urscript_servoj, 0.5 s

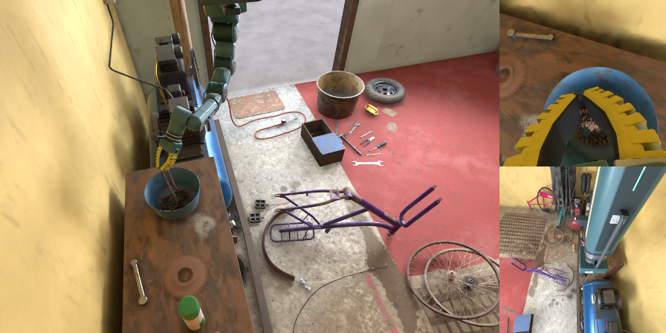R joints 25 24 35 49 -18 -72 -153, 518 -384 1201, 40 -51 -76, -79 -61 0, 1. Torso joints 537. Base. Camera 1453 -194 2196, -65 13 -75, 22 98 -3
servoj([0.4417, 0.4265, 0.6094, 0.8534, -0.3141, -1.2531, -2.6722])
rq_move(251)
set_torso([0.537])
set_base([0.000, 0.000, 0.0000])

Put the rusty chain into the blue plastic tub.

servoj([0.4495, 0.4599, 0.4006, 0.6991, -0.3446, -0.9577, -2.5721])
rq_move(255)
